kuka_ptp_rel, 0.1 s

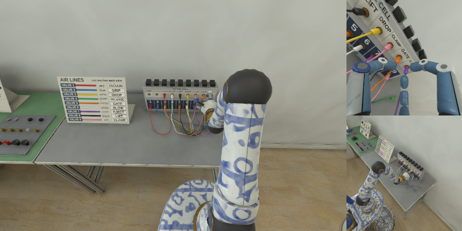R joints 2 32 -4 130 -6 -59 67, 650 -43 1046, 98 -2 -22, 8 -89 44, 30, tips 0 -26 133, 19 11 132, -19 11 132. Torso joints 572. Base. Head 0 48. Camera 20 151 1595, 67 0 -74, 0 -100 0

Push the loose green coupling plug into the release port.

PTP_REL {A1 1.07, A2 -1.36, A3 1.16, A4 0.23, A5 1.46, A6 2.79, A7 4.27}
GRIP(27.0)
